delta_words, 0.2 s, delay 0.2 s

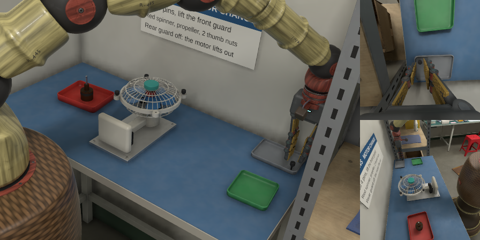R 382 704 970, -2 100 1, -84 -2 54, 22. Base. Camera 1565, 5 54 84, 100 -9 0

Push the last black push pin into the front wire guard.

R left 1 down 15 near 2 B500500500
